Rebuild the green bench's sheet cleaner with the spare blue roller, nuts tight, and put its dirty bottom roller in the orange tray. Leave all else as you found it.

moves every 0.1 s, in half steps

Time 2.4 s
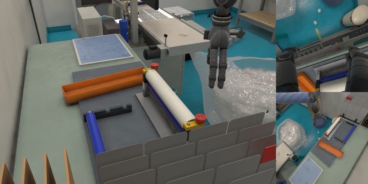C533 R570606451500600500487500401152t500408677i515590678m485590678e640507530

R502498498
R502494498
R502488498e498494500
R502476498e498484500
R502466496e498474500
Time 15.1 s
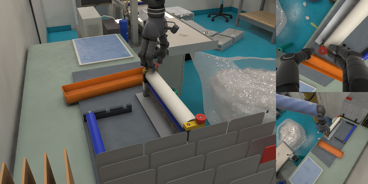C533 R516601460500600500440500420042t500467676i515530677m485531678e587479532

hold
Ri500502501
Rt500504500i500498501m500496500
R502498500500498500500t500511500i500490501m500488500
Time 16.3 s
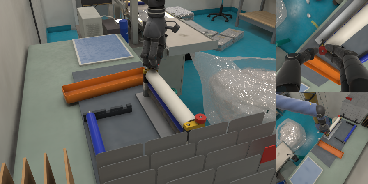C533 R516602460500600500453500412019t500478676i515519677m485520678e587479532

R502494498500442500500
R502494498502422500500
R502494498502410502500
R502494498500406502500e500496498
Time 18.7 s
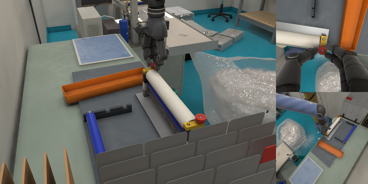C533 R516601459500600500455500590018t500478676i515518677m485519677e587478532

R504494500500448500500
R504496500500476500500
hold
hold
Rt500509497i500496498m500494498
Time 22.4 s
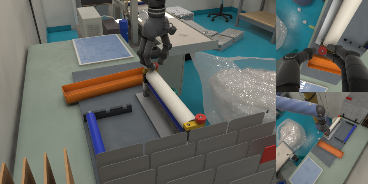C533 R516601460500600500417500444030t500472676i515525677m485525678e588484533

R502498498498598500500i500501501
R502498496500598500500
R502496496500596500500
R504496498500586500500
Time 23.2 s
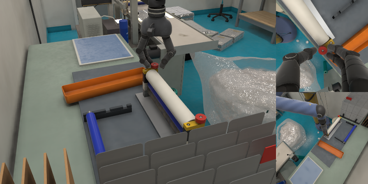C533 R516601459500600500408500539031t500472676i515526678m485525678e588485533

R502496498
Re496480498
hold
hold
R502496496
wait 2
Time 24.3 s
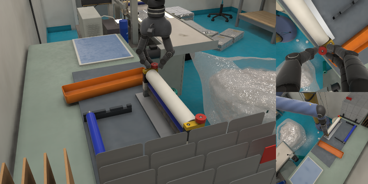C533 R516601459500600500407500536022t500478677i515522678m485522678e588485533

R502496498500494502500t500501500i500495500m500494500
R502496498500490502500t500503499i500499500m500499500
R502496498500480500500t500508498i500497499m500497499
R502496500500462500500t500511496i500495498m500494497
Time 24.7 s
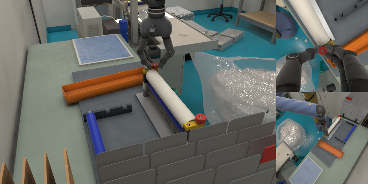C533 R516601459500600500403500525019t500478677i515519678m485520678e588485533

R502496500500442500500t500509497i500496498m500495498
R502496500500422500500t500509497m500494498
R502496500500410500500t500510496i500496498
R500496500500404502500t500512495m500493497
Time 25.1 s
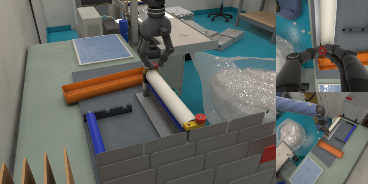C533 R516601459500600499405500468018t500479677i515518677m485520678e588485533

R500496500500402502500t500513495i500495498m500492497
R500494500502402502500
R500494498502402502500
R498496498500404500500e494496497
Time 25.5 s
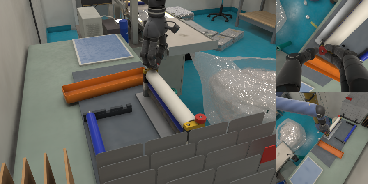C533 R516601460499600500443500418017t500479677i515518677m485519678e589485533

R498494498500404500500
R498494496500404502500
R500496496500400502500
R500494496500402502500
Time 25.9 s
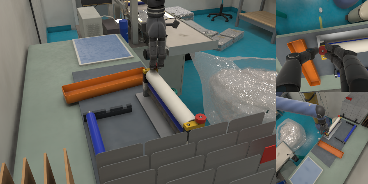C533 R516601460500600499510500401017t500479677i515518677m485519678e588485533

R500494496502404502500
R501494494502402500500
R501494494500402500500e492496497
R501494494500402500500
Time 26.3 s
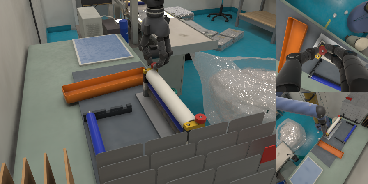C533 R515601460500600500573500431017t500479677i515518677m485519678e588485533

R503494494500402502500
R503494494500404502500
R505494494500404502500
R505494494500402500500
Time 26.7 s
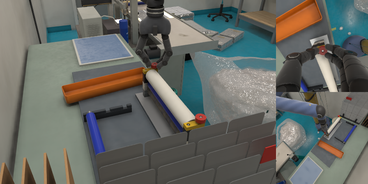C533 R515601460499600500600501504017t500480677i515518677m485519678e588485533

R505494494500402500500
R505494494500402500500e496496500
R504494496500402502500
R506494497500402502500
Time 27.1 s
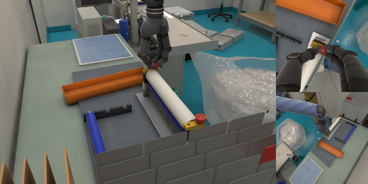C533 R515601459500600500572501569017t500480676i515519677m485520678e588484532

R506496497500402500500
R506496499500402500500
R506494499500402502500
R506494499500404502500
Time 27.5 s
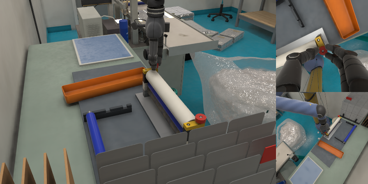C533 R516601459499600499508501600017t500480676i515519677m485520678e588484533

R504494500502404500500e496496500
R504494500502408500500
R504494500500418500500
R504494500500438500500
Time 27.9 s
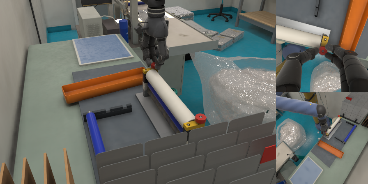C533 R516601459500600500453500588017t500480676i515519677m485520678e588484533

R502494500500468500500
hold
hold
R502496502500504500500t500510496
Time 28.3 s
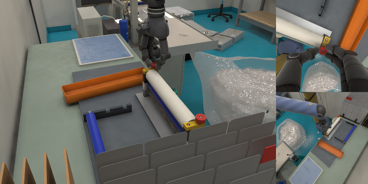C533 R516601459500600500440500580017t500480676i515519677m485520678e588484533

R502496502500506500500t500505498i500498499m500496499
R502496502500508500500t500499500i500501500m500501500
R502496502500514502500t500499500i500502500m500502500
R504496500500530502500t500498500i500504500m500504500
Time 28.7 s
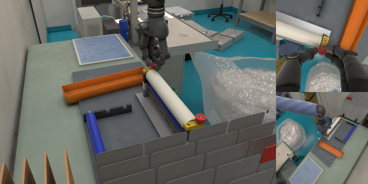C533 R516601459500600500445500584020t500477677i515519677m485521678e588484533

R504496500500550500500t500498499i500505500m500505500
R502498498500574500500t500496499i500505500
R500498498500590500500t500496500i500504501
R500496498500596500500t500497500i500502501
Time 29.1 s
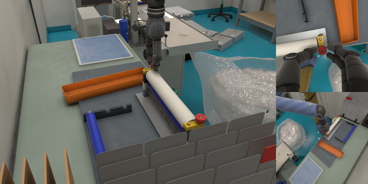C533 R516601459500600500501500600030t500473676i515525677m485525678e588485533

R502496498500598500500t500499500e496496500
R502496498500598500500
R502496498500598500500
R504498500500600500500
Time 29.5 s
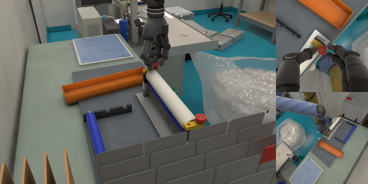C533 R516601459500600500568500574031t500472676i515526678m485526678e588484532

R502496500500598500500
R504496500500598500500
R502496500500598500500
R502496500500598500500
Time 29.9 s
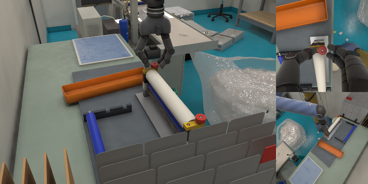C533 R515601460500600500600500510031t500472676i515526678m485526678e588485533

R504496500500598500500
R504496498500598500500
R504498500500600500500
R502496500500600500500
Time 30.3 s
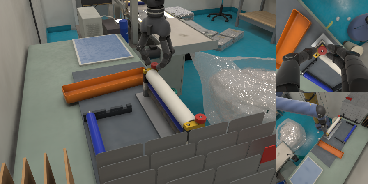C533 R516601460500600500586500448031t500472676i515526678m485526678e588485533

R504496500498598500500
R504496498498598500500
R504496498500598500500
R504496498500598500500
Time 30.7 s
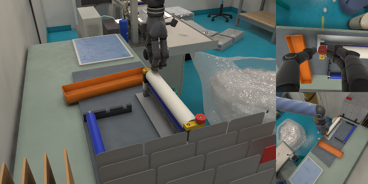C533 R516601460500600500521500402031t500472676i515526678m485526678e589486533

R504498498500598500500
R504496498500596500500
R504496498500594500500
R504496498500596500500
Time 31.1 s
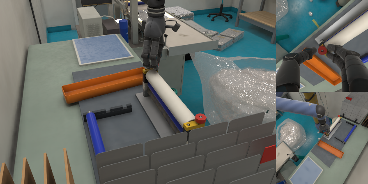C533 R516601460499600500452500412031t500472676i515526678m485526678e589486533

R504498498498594500500
R504496496498594500500
R504496496500594500500
R504496496500594500500
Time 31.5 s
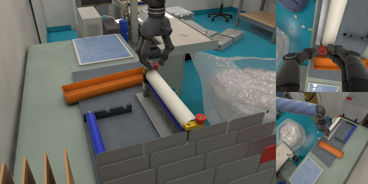C533 R516601460499600500407500464031t500472676i515526678m485526678e589487533

R502496498500594500500
R502496498500594500500
R502498498498584500500
R502496498498572500500
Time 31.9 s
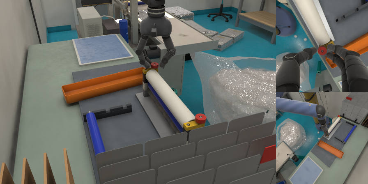C533 R516601459500600500404500528031t500472676i515526678m485526678e589487533

R504496498500546500500
hold
R504498498500502500500
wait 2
R502496498
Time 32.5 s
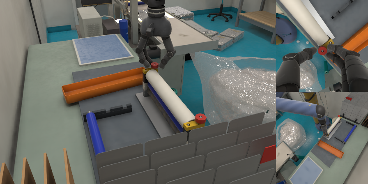C533 R516601459500600500409500541031t500472676i515526678m485526678e589488533

Rt500506500i500495500m500496500
R502494500500496500500t500510500
R504494500500494500500t500504500i500495500m500496500
R504496500500494500500t500499500i500495500m500496500
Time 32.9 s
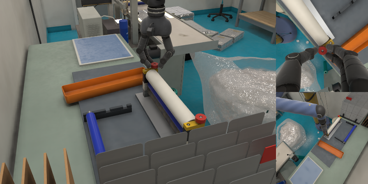C533 R516601459500600500408500538022t500477677i515521678m485522678e589487533

R502496500502492500500i500495500m500496500
R502496500502488500500i500501500m500496501
R504498498500476500500t500505499i500498499m500499500
R504498498500456500500t500508497i500496498m500498498
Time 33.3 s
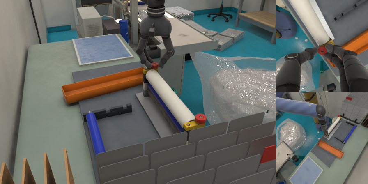C533 R516601460500600500404500529021t500476677i515520678m485518678e589488533

R504496500500436502500t500509497i500494498m500498498
R502496500500418502500i500494498m500496498
R502494500500408500500t500508497i500493498m500495498
R500494500500404500500t500509497i500492498m500494498
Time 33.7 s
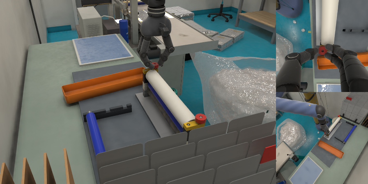C533 R516601460500600500404500473018t500478676i515519678m485518677e589488534

R502494500500404500500t500510497m500493498
R502494500500404500500i500492497m500494498
R502494498502404500500t500511497m500493498
R502494498502402502500i500491497
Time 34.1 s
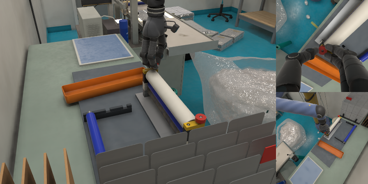C533 R516601460500600500452500412017t500479676i515518678m485518677e589488533

R502494498500402502500
R502496498500402500500e498496500
R502496498500402500500
R502494498500404500500
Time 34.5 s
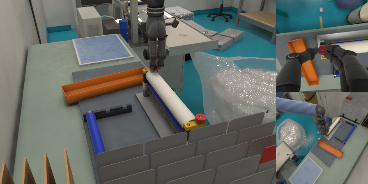C533 R516601460500600500514500401017t500479677i515518678m485518677e589487533

R502496498500404500500
R502496498502402502500
R502494498500402502500
R502496498500404500500
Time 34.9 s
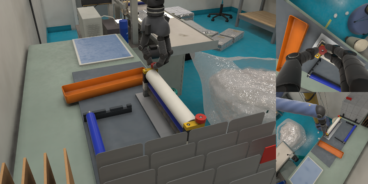C533 R515601460500600500581500442017t500479677i515518678m485518678e589488533

R502496498500404500500
R504496498502404500500
R504496498502404502500e496494500
R504496498500402500500
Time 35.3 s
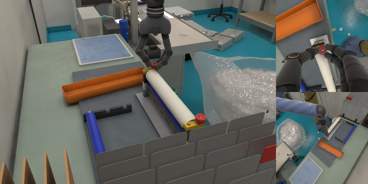C533 R515601459500600500600500507017t500479677i515518678m485518678e588487533

R504494498500400500500
R504496498500400500500
R504496498500404502500
R504494498500404502500
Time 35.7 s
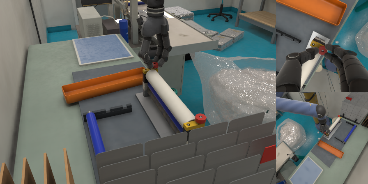C533 R515601459499600500570500572017t500479677i515518678m485518678e588487533

R504496500500404500500
R504496500500404500500
R504494500500404500500
R504496500502402500500
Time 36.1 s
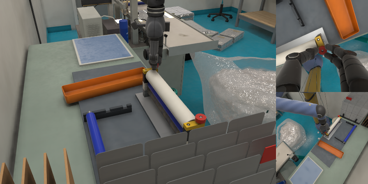C533 R516601459500600500505500600017t500479677i515518678m485518677e589487533

R504496500502402502500
R502494500500412502500
R502496500500424500500
R502496500500446500500e494496497
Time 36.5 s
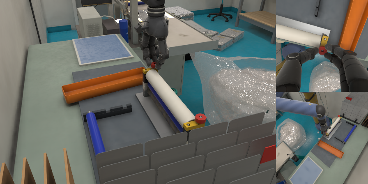C533 R516600459500600500451500587017t500478677i515518678m485518677e589488533

R502496500500474500500
hold
hold
R502496500500504500500t500509497i500494498m500495498
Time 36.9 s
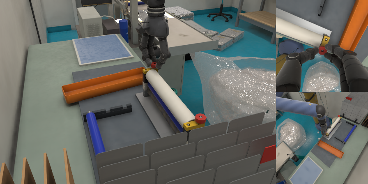C533 R516601459500600500441500581017t500478677i515518678m485518677e589487533

Rt500503499i500498499m500498499
R502498500500508500500t500499500i500501500m500501500
R502498500502514500500t500498500i500502500m500502500
R502498498502530500500t500497500i500504500m500504500
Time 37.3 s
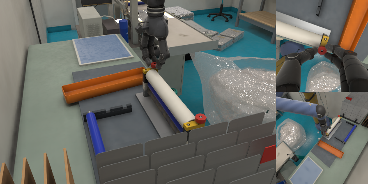C533 R516601459500600500448500586021t500476677i515520678m485519678e588487533

R502496498500550502500t500497500i500505500m500505500
R502496498500572502500t500496499i500507500m500506500
R502496498500590500500i500504500
R502496498500596500500
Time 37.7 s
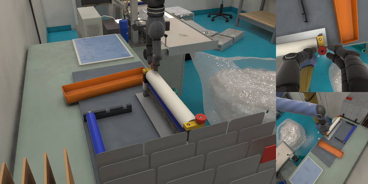C533 R516601459500600500493500600031t500472676i515526678m485525678e588487533

R502496500500598500500t500501500
R502496500500598500500
R502496498500598500500
R502498498500598500500
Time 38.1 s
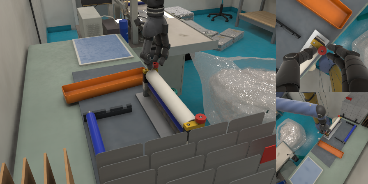C533 R515601459500600500568500574030t500473676i515526678m485526678e588488533

R502496500500600500500e498498500
R502496500500600500500
R502496500500598500500
R504498500500598500500
